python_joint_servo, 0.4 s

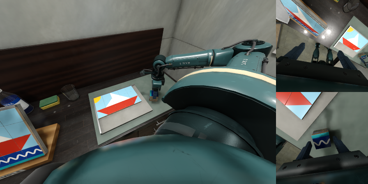R joints 59 96 -75 122 -97 75 -12, 307 -424 67, 0 -1 -100, 64 -77 1, 72. L joints 122 27 -94 81 -63 105 -122, 462 122 375, 0 0 -100, 1 -100 0, 110. Torso joints 441. Base. Head -45 46. Camera 87 -57 500, 49 -49 -72, -70 -71 0
right.servo_j([1.021, 1.672, -1.307, 2.136, -1.690, 1.306, -0.203])
right.gripper.move(0.072)
left.servo_j([2.132, 0.474, -1.632, 1.422, -1.096, 1.837, -2.138])
left.gripper.move(0.110)
torso.move(0.441)
base.move(0.000, 0.000, 0.000)
head.move(-0.779, 0.802)

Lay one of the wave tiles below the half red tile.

right.servo_j([1.011, 1.667, -1.316, 2.132, -1.702, 1.289, -0.200])
